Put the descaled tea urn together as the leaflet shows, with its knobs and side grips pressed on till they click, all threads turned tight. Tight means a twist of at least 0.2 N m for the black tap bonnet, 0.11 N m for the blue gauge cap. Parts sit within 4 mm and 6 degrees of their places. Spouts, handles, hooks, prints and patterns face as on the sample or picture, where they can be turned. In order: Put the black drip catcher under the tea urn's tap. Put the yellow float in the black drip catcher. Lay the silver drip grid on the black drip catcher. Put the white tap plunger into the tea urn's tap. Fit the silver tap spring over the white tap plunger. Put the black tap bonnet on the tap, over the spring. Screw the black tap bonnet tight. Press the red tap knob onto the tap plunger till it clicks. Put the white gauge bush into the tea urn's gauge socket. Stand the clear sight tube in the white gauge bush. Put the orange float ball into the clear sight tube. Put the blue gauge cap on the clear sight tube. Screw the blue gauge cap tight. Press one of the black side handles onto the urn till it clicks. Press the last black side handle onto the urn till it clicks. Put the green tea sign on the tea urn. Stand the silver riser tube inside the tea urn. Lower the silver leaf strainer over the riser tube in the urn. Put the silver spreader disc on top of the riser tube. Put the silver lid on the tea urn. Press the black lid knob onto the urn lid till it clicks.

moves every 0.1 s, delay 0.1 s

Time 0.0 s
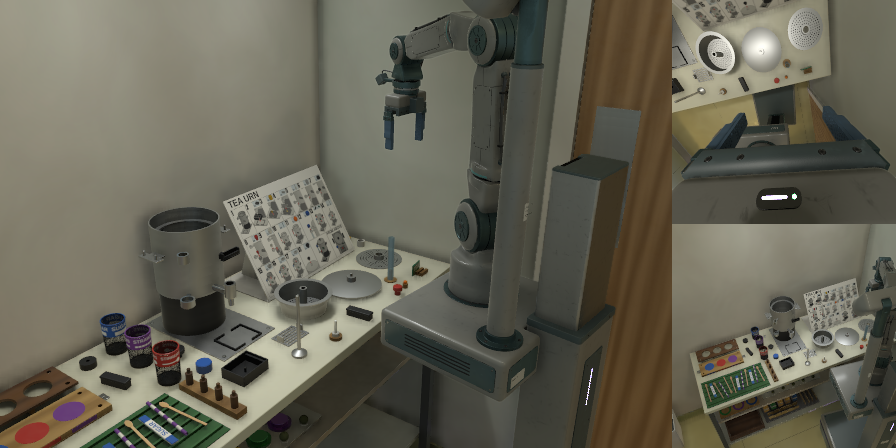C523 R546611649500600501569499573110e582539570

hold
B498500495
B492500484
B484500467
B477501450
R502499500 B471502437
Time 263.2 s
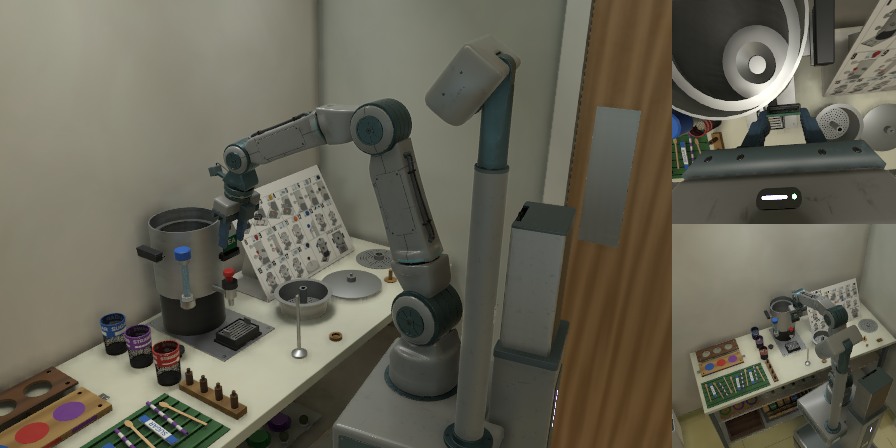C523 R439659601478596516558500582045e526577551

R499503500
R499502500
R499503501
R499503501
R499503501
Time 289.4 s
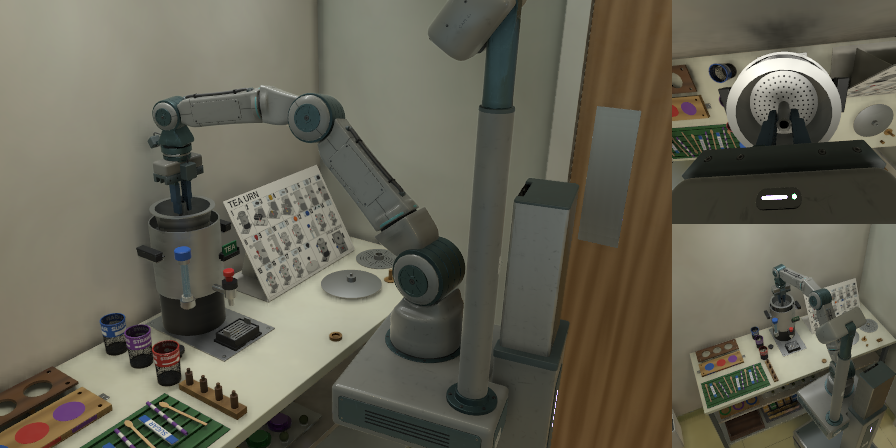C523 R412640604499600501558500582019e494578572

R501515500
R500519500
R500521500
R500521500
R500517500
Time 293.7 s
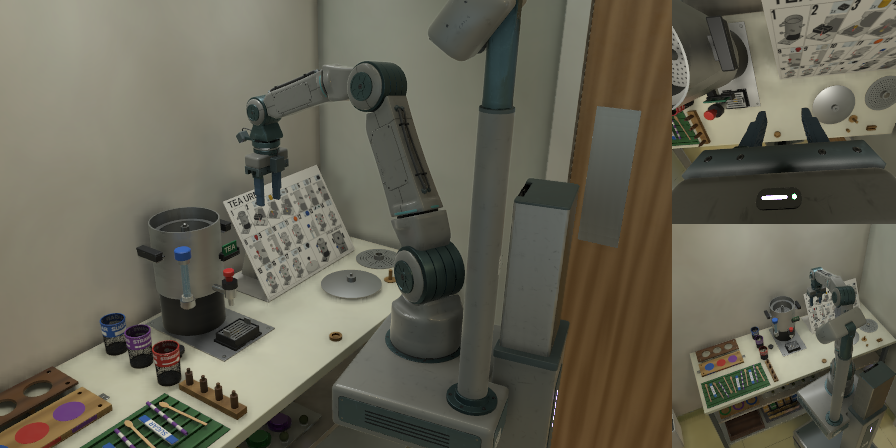C523 R464645633499600501558500582050e527562576

R542520535
R542522534
R541524533
R540525533
R539526533
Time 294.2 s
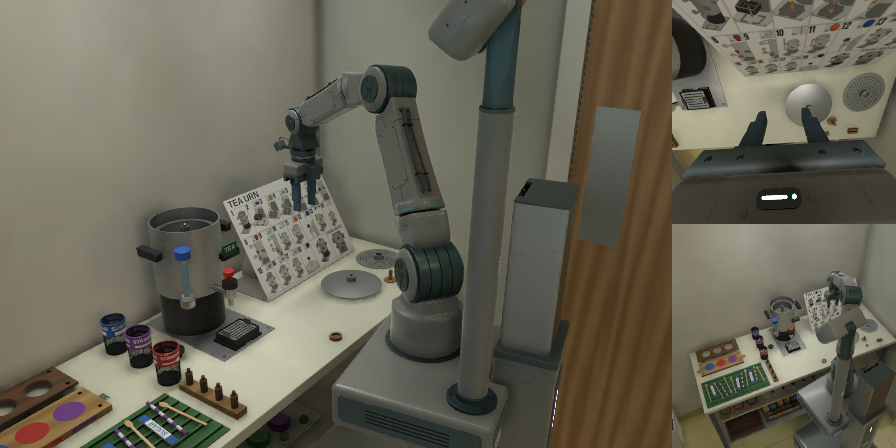C523 R485656652499600501558500582050e532567585

R539528533
R539529532
R538530531
R537531531
R537532531e516525527
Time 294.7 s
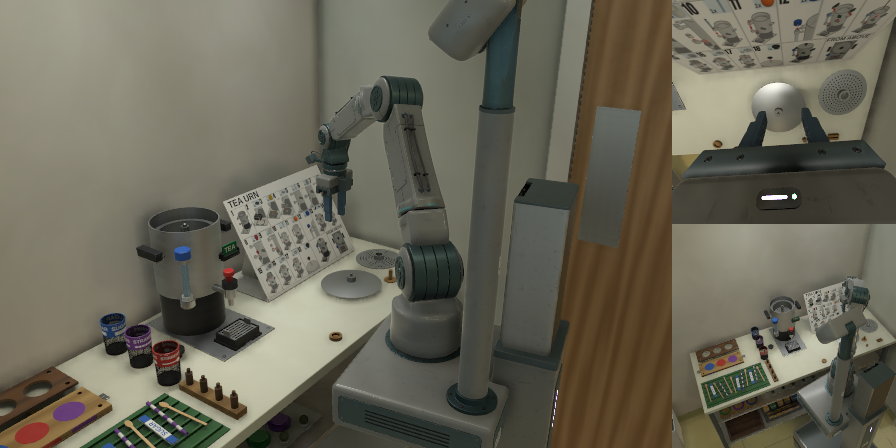C523 R503670668499600501558500582050e537574596

R537533530e517527527
R537534530500500500500e516529526
R536534530e514531526
R534535529e514532524
R532534526e514533522
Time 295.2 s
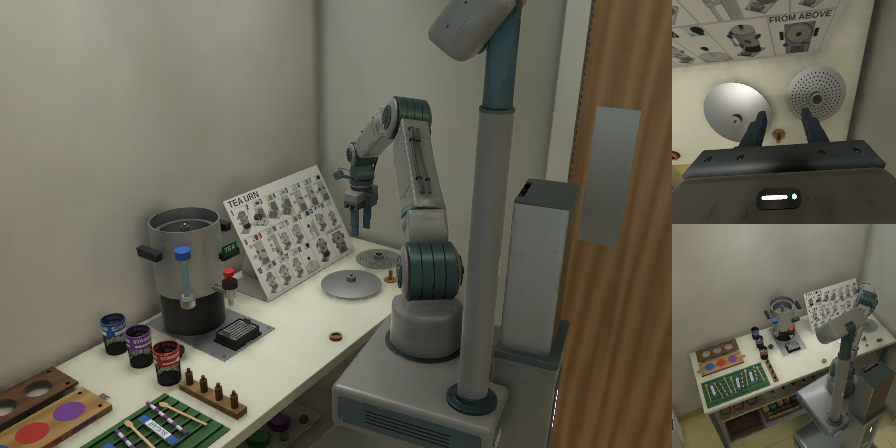C523 R523689687499600500558500582050e545592613

R526531521
R520527516
R511521510
R506516505
R502509502
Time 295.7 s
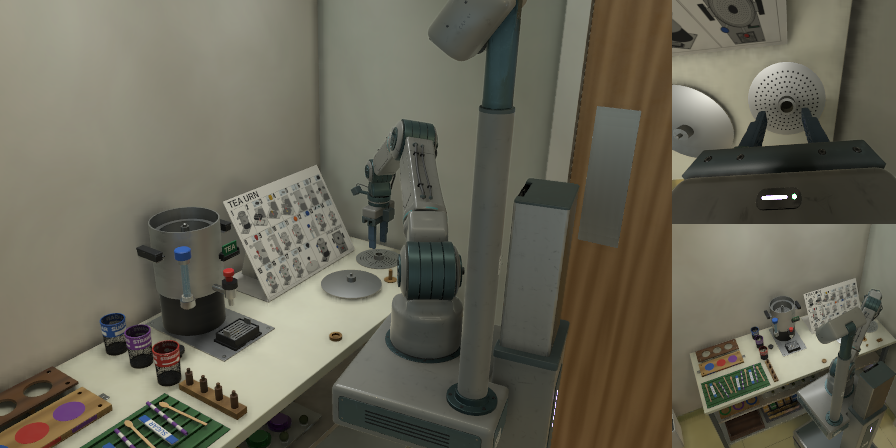C523 R533703696499600501558500582050e549604620

R501503500
hold
hold
hold
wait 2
R500507500
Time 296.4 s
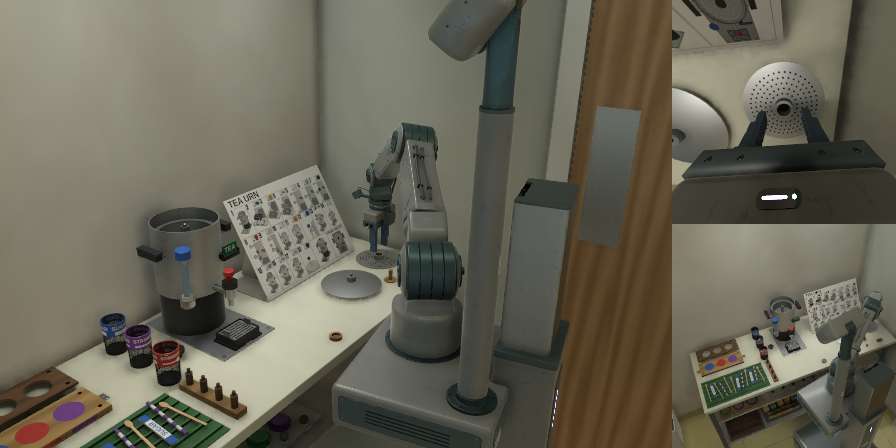C523 R534705696500600501558499582050e549605620

R500514499
R500518499
R500516500
R500511500
R500506500
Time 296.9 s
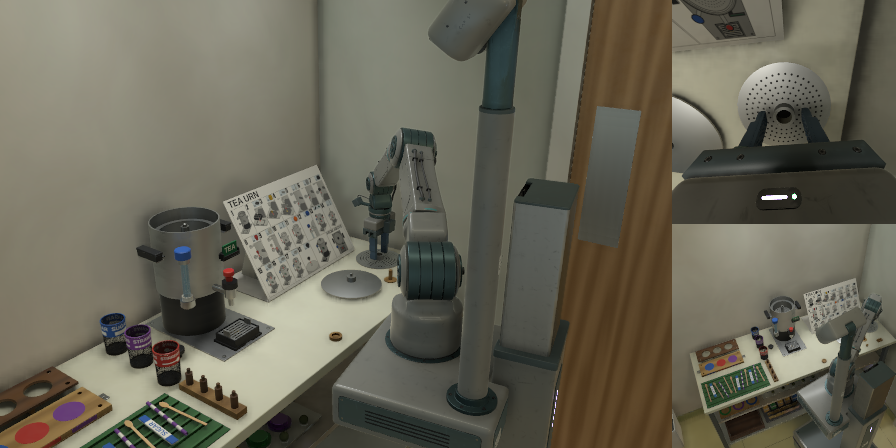C523 R534712696500600501558500582050e549608621

R500503500
hold
R500500500
R500499500500500500475
hold
R500500500
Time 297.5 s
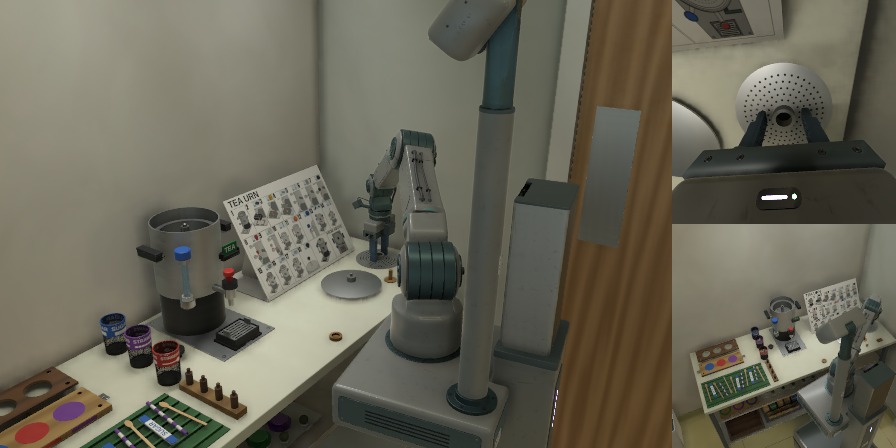C523 R534713696500600501558500582034e549609622

hold
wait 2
R499491499500500500490
R498480498
R493468495
R486462491
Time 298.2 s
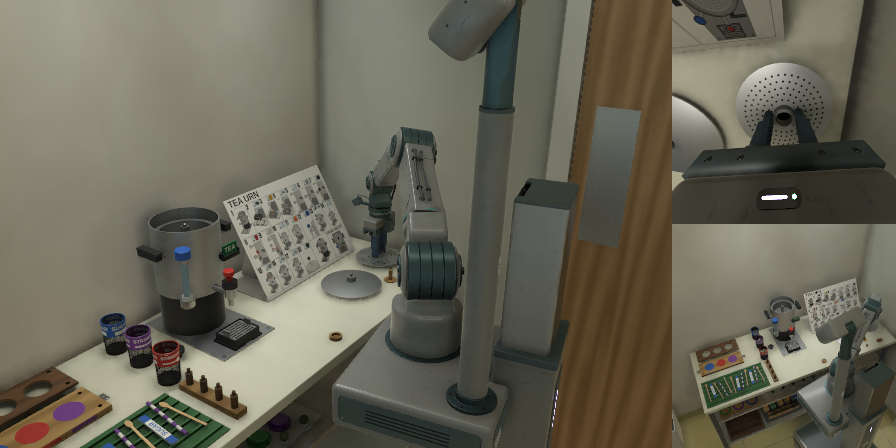C523 R533708696500600501558499582030e548604620

R478458485
R472458481
R468459478
R466462476
R465464475
